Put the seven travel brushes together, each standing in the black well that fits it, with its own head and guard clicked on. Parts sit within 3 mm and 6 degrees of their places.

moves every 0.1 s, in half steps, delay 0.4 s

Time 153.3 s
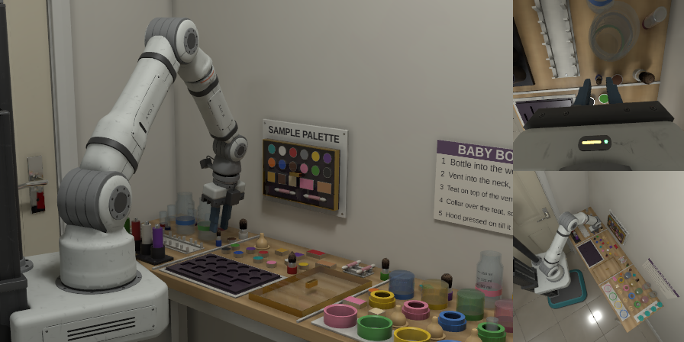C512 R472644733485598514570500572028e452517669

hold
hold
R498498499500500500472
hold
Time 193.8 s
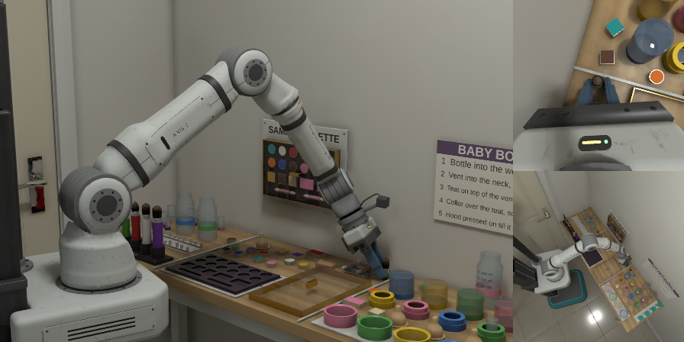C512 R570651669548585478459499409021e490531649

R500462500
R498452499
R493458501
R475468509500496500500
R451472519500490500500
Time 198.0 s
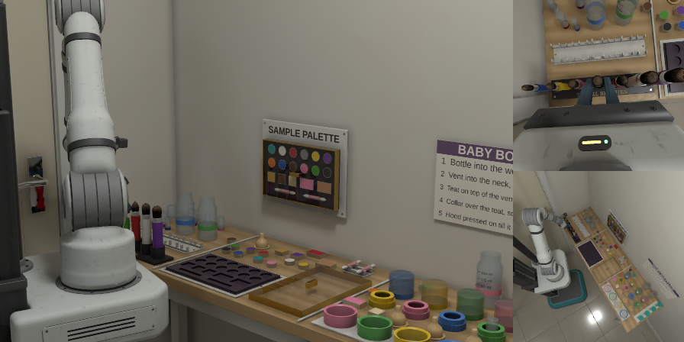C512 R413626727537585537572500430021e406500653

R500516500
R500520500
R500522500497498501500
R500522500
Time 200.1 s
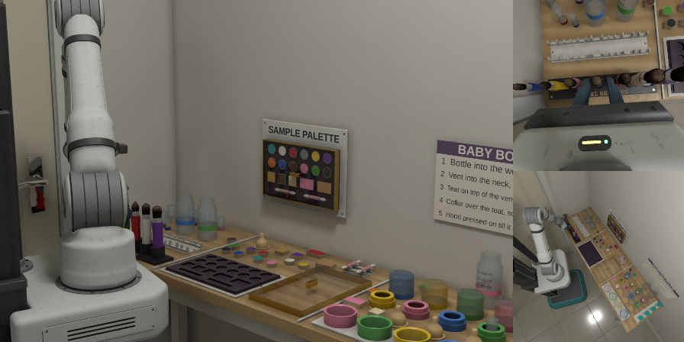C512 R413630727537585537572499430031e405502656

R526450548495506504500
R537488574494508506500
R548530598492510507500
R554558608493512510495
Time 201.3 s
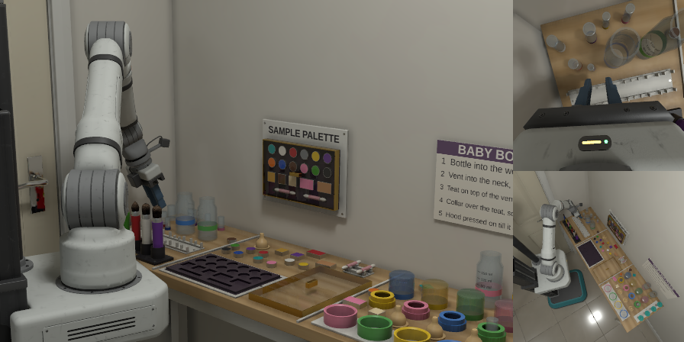C512 R431635764531592523561499421026e416518677

hold
hold
hold
R500522500
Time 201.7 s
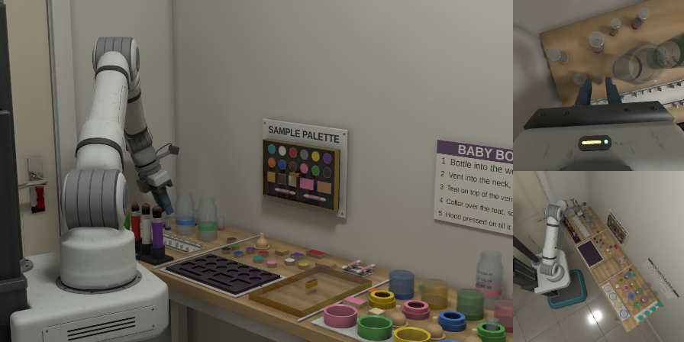C512 R435639771530593521559499419026e418527685

R500540500
R500548500
R500538500
R501522498
R500508500
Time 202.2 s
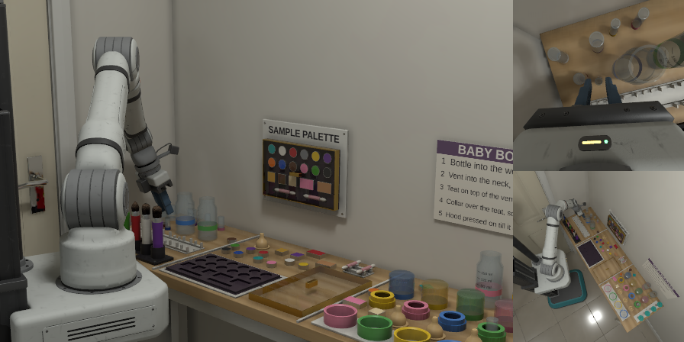C512 R435641770530593521559499419026e418527686

hold
R500500500500500500483
R500500500
hold
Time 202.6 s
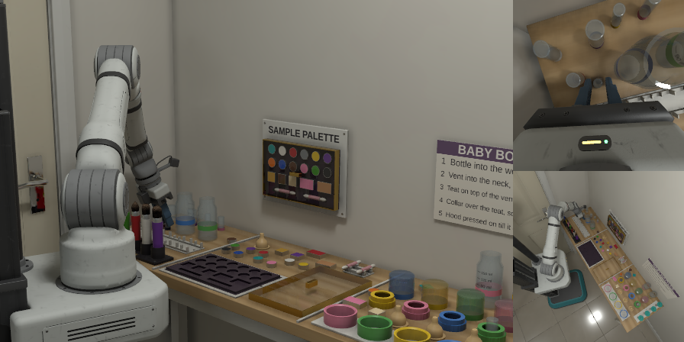C512 R435649770530593521559499419026e418532689

hold
hold
hold
hold
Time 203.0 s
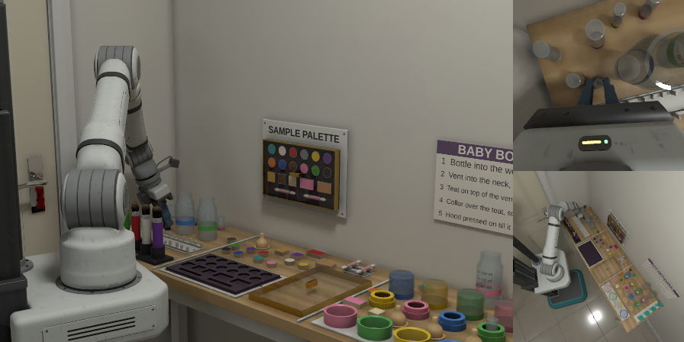C512 R435649770530593521559499419016e418532689

R500498500502500501504
hold
R501500498500500500500
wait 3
R500482500
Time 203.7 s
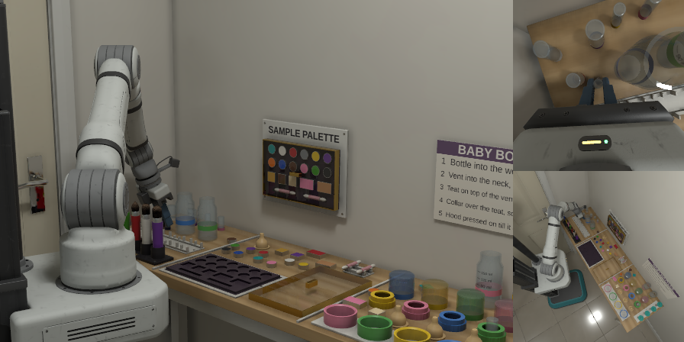C512 R435649770530593522559500419015e418531689

R496462498500498500500
R489438487500490500500
R477428474500478500500
R462428457500462500500
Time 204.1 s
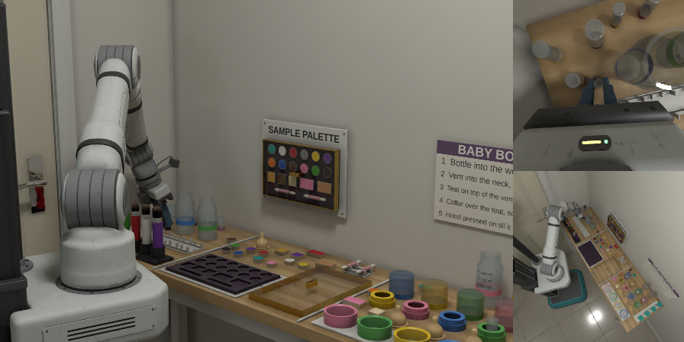C512 R435649770530593521559500419016e418532689

R447436442500450500500
R434444440500444500500
R425448444500442500500
R417452456498444499500
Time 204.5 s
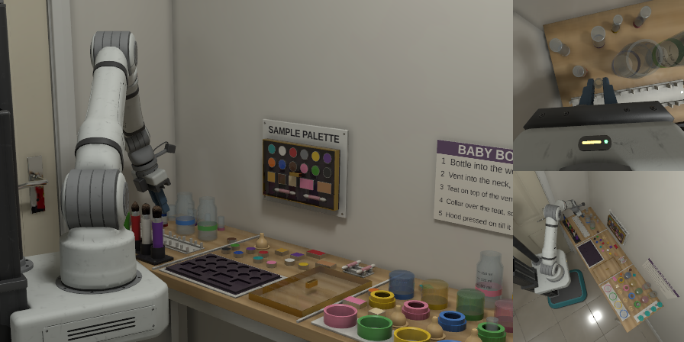C512 R432636767528593525567500426016e418523683

R408454464497444501500
R400456476497446501500
R400460483499448502500
R413468490500456500500
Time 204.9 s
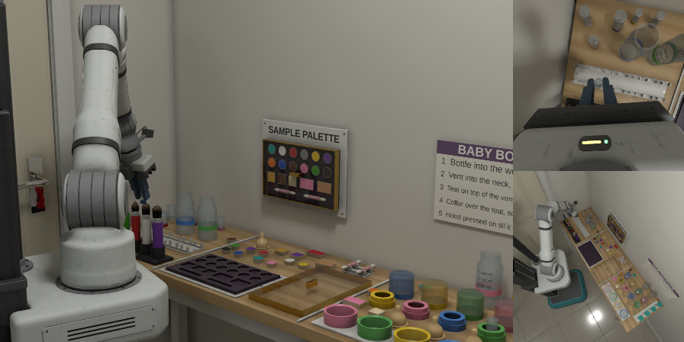C512 R416623754515593535593500462016e414507665

R431480493500464500500
R454494496499474502500
R474506498499484502500
hold
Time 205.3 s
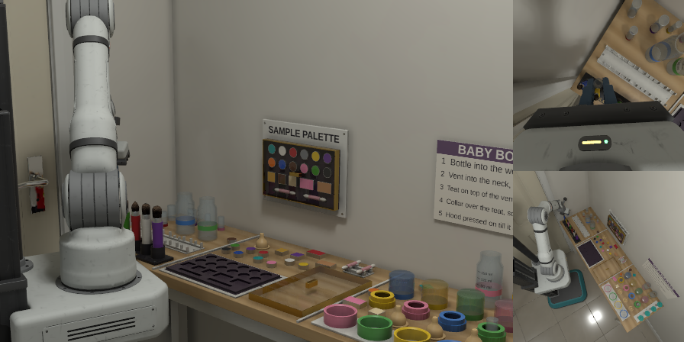C512 R398616750503593537600500494016e410503658

R498504499500498500500
R500500500
hold
hold
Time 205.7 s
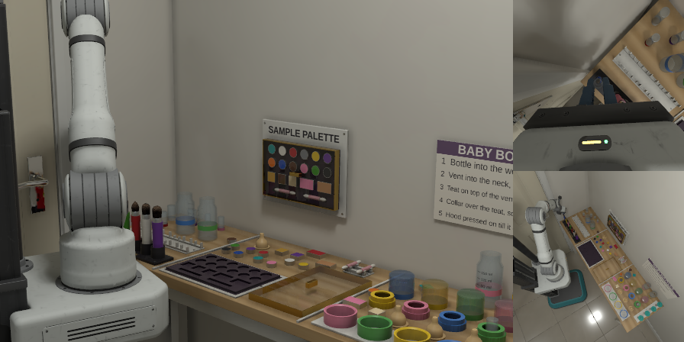C512 R390615749496593536600500510016e408502657

R500512500
R500524500
R500534500
R500534500
R500530500
R500522500
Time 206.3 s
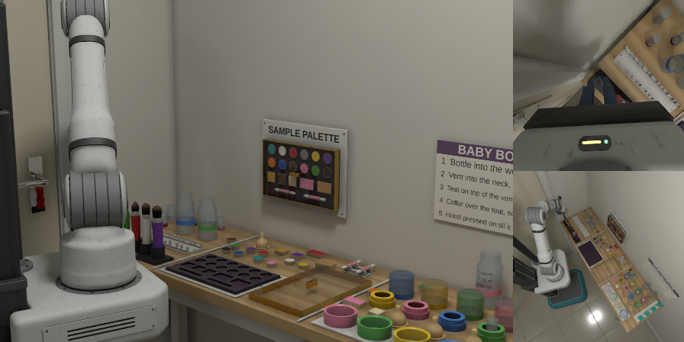C512 R390617749496593536599500510016e408503658

R500516500
R498514499
R498520499500500500500
R500526500
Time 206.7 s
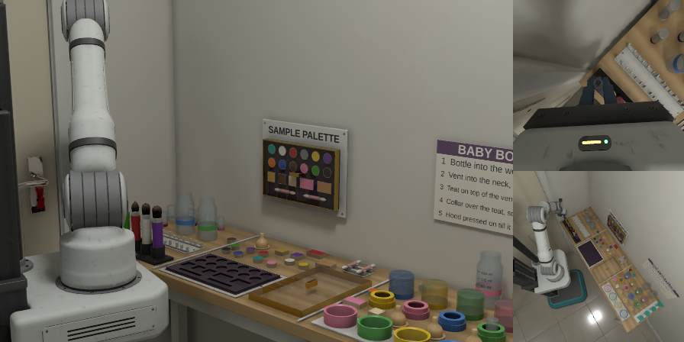C512 R390623749496593536599500510016e407505662

R501526498
hold
hold
R500510500
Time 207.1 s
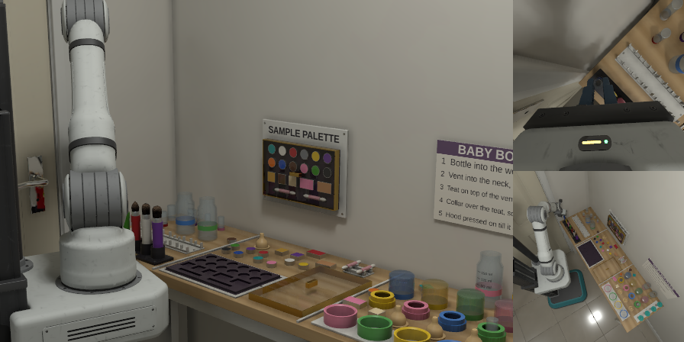C512 R390624750496592538599500510016e407506662

R500496500
R500492500
hold
hold
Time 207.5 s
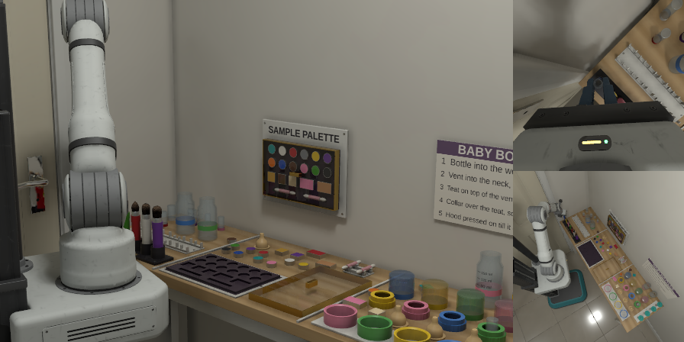C512 R390624749496592538599500510016e407506662

hold
hold
R500504500
R500508500500500500510
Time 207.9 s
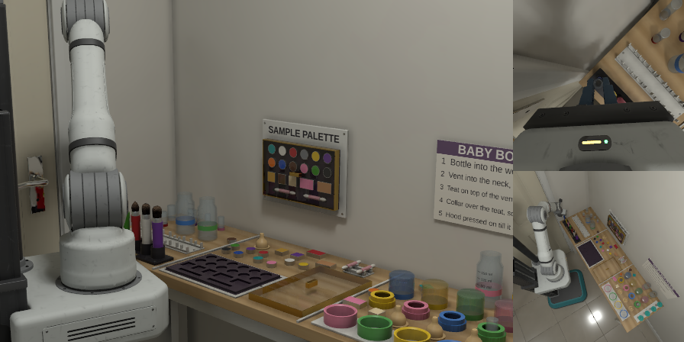C512 R390623749496593537599500510016e407505661

hold
hold
hold
hold
hold
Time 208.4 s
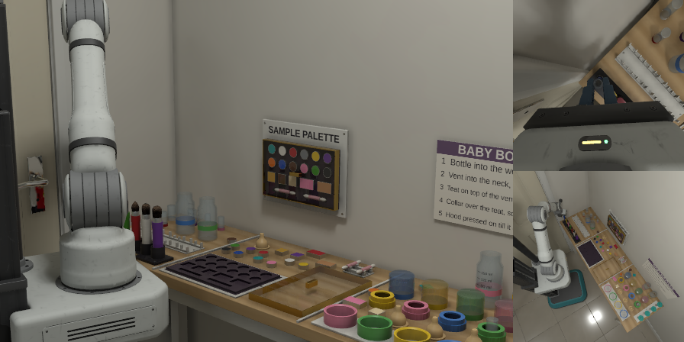C512 R390624749496593537599500510018e407505662

R500482500
R500462500
R504452500
R512456504500502500500
R537462515497510501500
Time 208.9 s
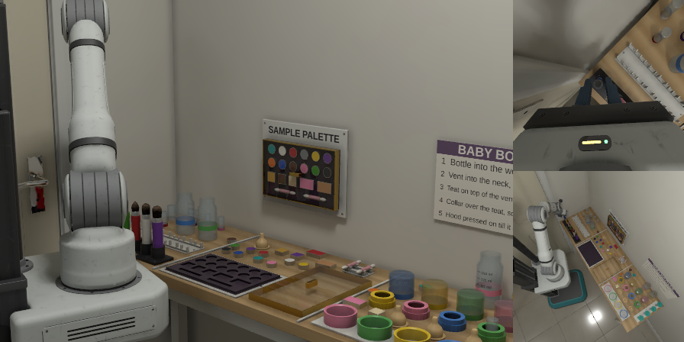C512 R390624749496593537599500510026e407505661

R566464526495518502500
R594468536493526501500
R613472542493530501500
R622484547492534502500
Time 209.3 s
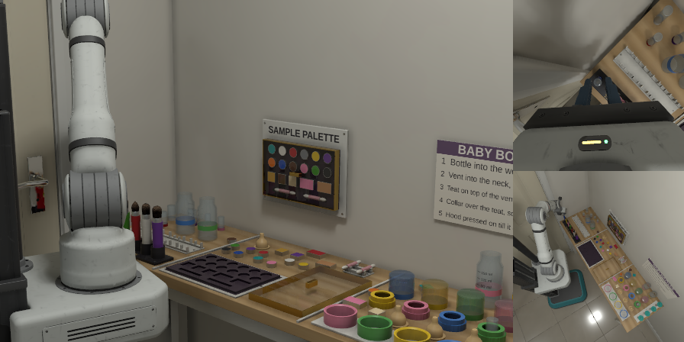C512 R391616750496593537600500510026e408503657

R626498549492534502500
R624518548493532501500
R620536546493532501500
R615552543493530501500
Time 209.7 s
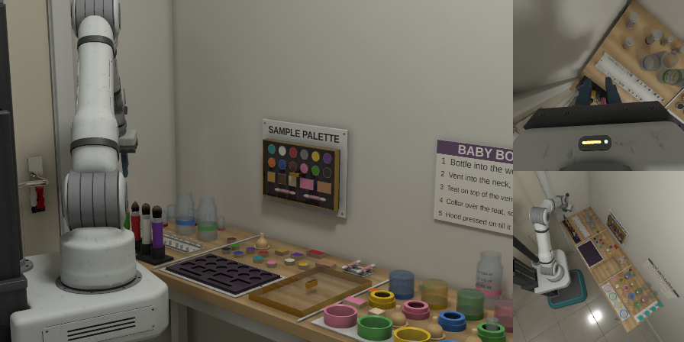C512 R408609757501594533600501493026e414503659

R609566542493528501500
R601574540495526502500
R594578536496524500500
R578576528496522500500
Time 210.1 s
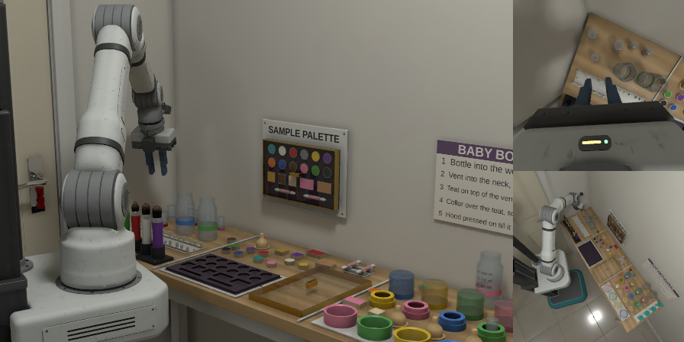C512 R433612766506596527595502470026e424510669

R558570522496518500500
R532554512498512499500
R513536505500506500500
R502518501
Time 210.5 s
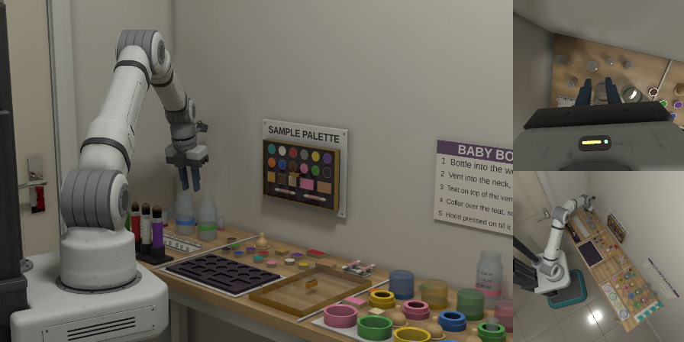C512 R454627775510597520588501453026e434525682

hold
hold
hold
hold
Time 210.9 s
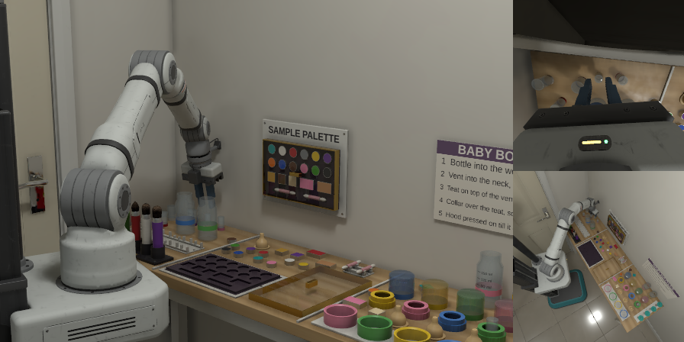C512 R462638778511598517583500445026e438535689

hold
R500522500498502499500
R500542500
R500552500
R499540502
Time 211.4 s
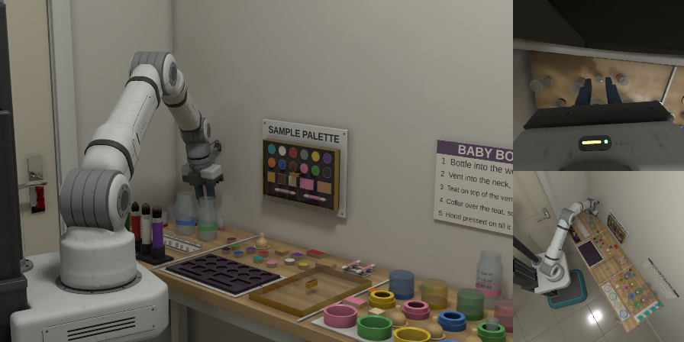C512 R462639778511598517583500444026e438535689

R498524499
hold
hold
R500498500500500500485
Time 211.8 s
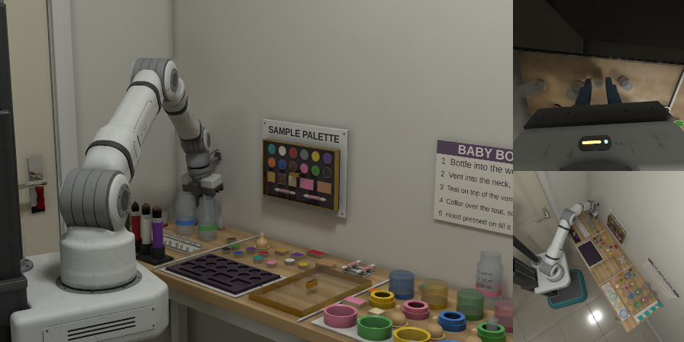C512 R463647778512598516583499444026e438539691

R500500500
hold
hold
hold
hold
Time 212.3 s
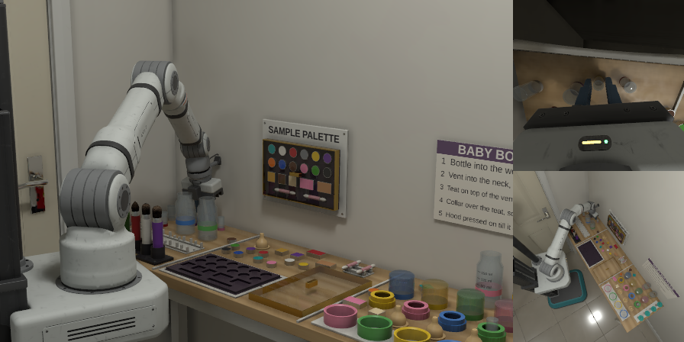C512 R462649778512598516583499444026e438541692

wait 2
R500480500
R500456500
R496424498
R489402494
R468390483
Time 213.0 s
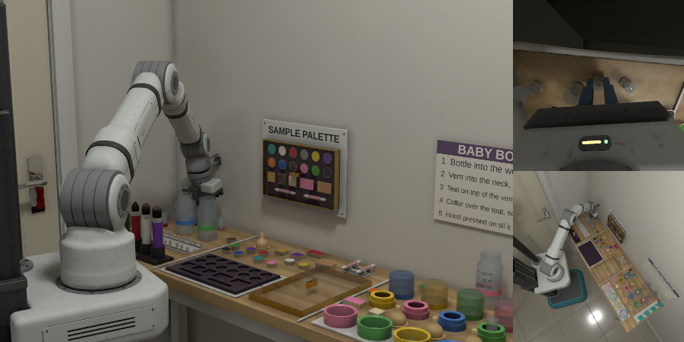C512 R462649778512598516583499444017e438541692

R444392470
R416412458
R398438448
R386464442
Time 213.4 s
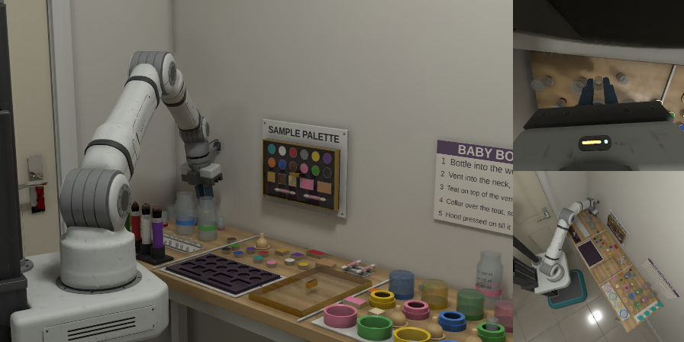C512 R461633777512598517583500444017e436530686

R383478440
R381488439
R381492439
R382496437
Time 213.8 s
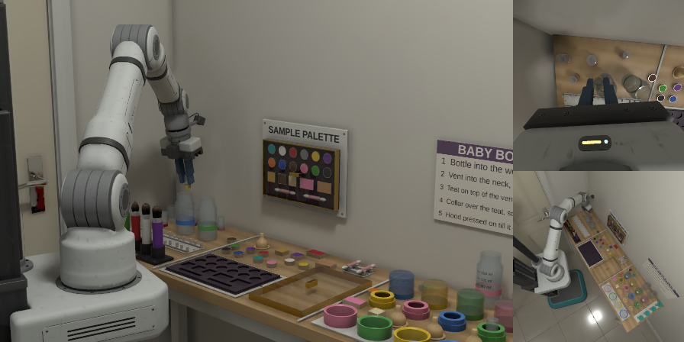C512 R446618770512598517583499444017e429518677

R386498437
R403500444
R422502451
R446504465
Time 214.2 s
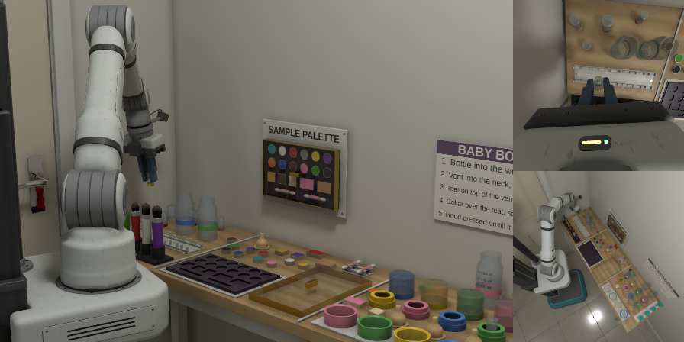C512 R422614757512598517583499444017e417509667

R466506475
R484504487
hold
hold
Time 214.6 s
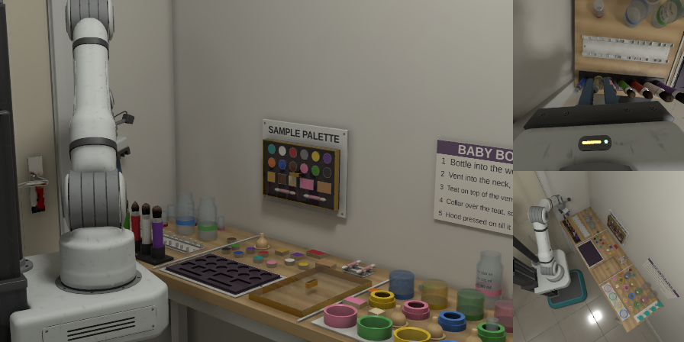C512 R402614745512598517583499444017e409504660

hold
hold
R500512500
R499526497
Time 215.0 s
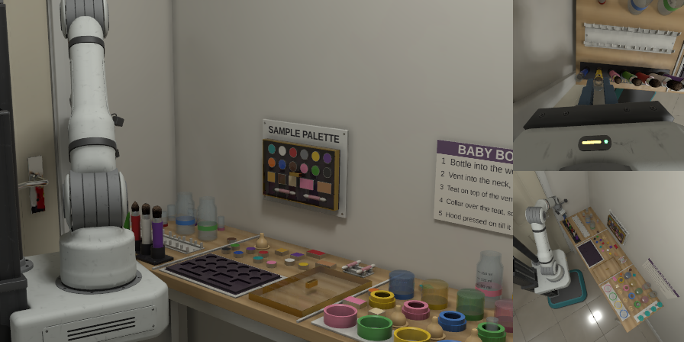C512 R397615742512598516583499444017e407503658

R499536497502500501500
R500538500
R500530500
R500522500
R500518500
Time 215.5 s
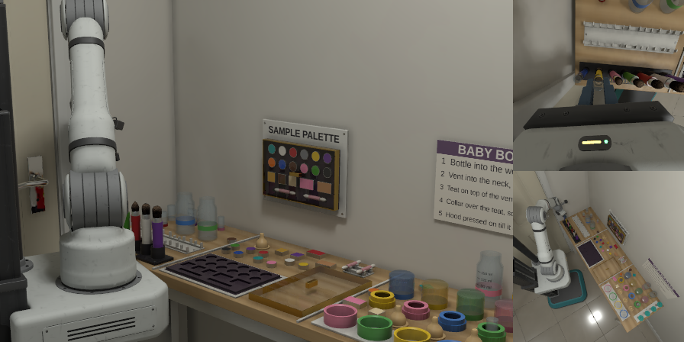C512 R397619742512598517583500444017e407504660

R500516500
R500520500
R500524500497500501500
R501524498
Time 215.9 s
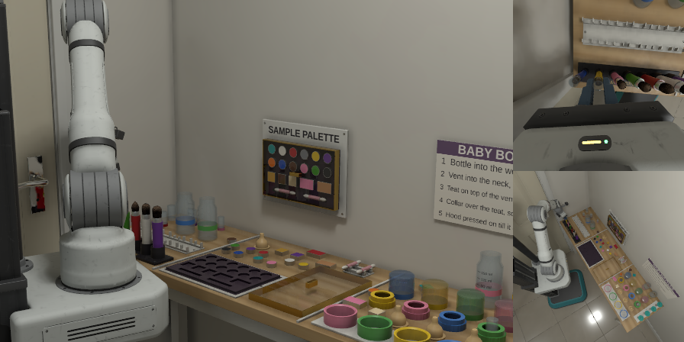C512 R397624742512598517583500444017e406506662

hold
hold
R500508500
R500494500
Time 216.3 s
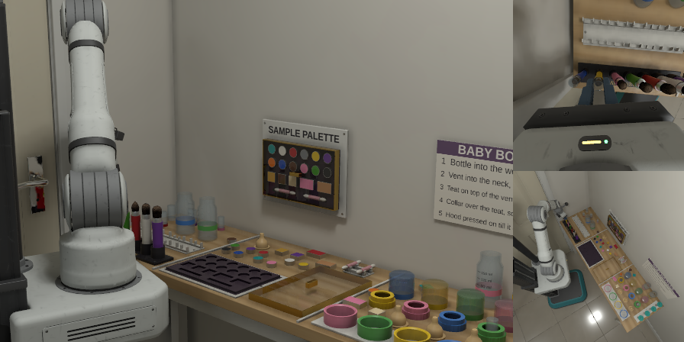C512 R397624742512598518583500444017e406506663

R502492501
hold
hold
hold
hold
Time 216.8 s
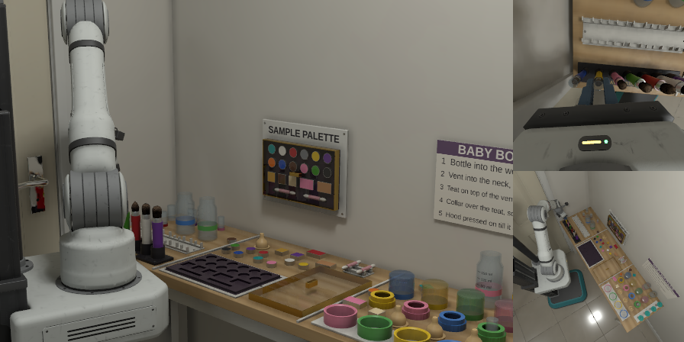C512 R397624742511598517583500444017e407506662

R498502499
R498506499500500500512
R500506500
hold
hold
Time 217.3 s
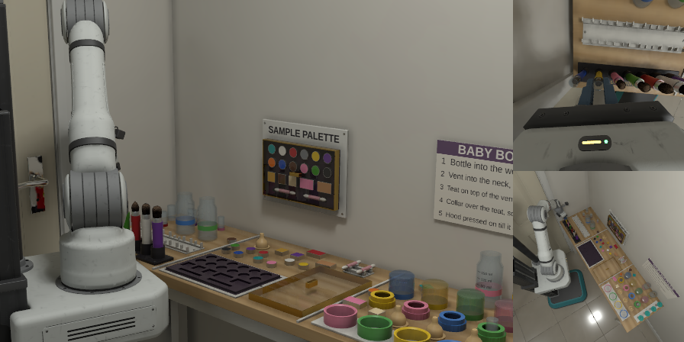C512 R397623742511598517583500444017e407506662

hold
hold
hold
hold
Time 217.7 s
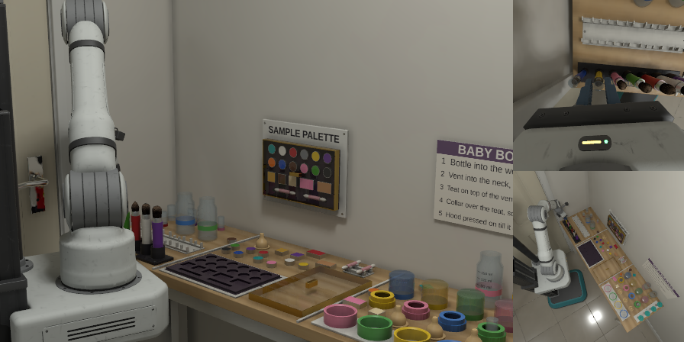C512 R397624742511598517583500444029e406506663

R500480500
R506458501
R529440509500502500500
R558440519500504500500
R591458533500506500500
R616478542500508500500
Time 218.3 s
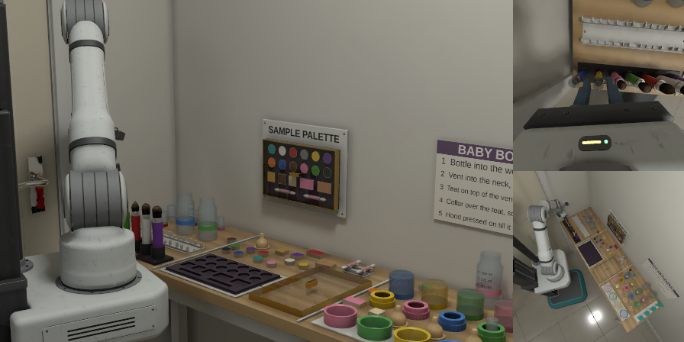C512 R397623742511598516583500444029e407506662

R629502546500508500500
R631516547500508500500
R629528546501508498500
R628532545501508498500
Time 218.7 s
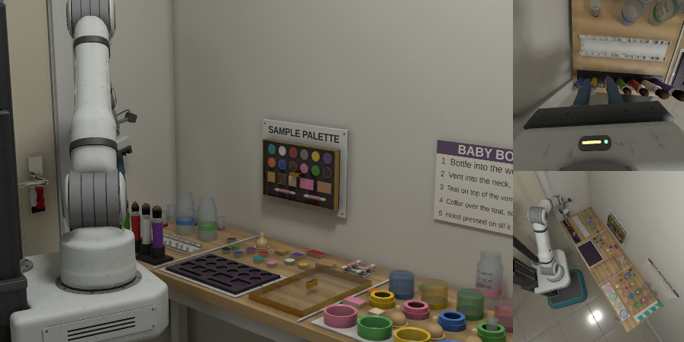C512 R411612747512598516581500441029e415504660

R628538545501508498500
R625544546500508500500
R618556542500508500500
R608566540501506498500
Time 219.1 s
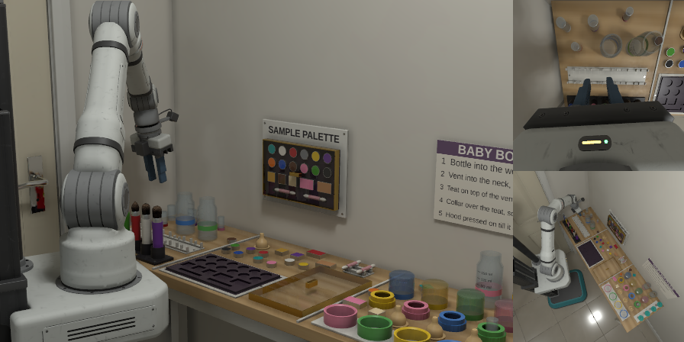C512 R437615756512598516577500437029e426510669

R582574528501506498500
R553576519
R525562509501504498500
R507544504
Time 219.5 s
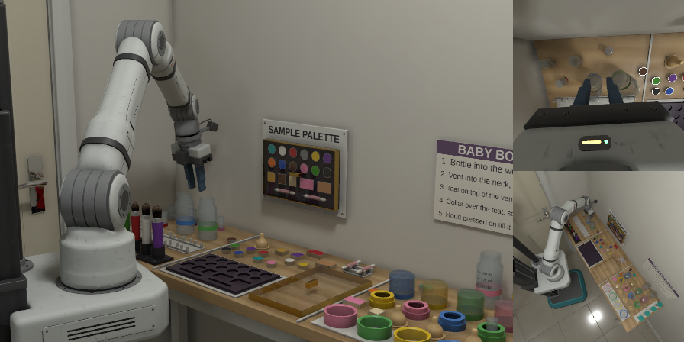C512 R460623765513598515574500433029e435519677

R500522500
hold
hold
hold
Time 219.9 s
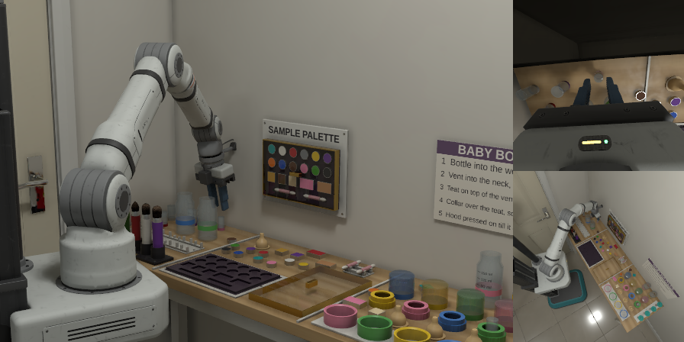C512 R472638769514598514572500431029e442531685

hold
R497518501
R497536501
R499544502500498500500
R500534500
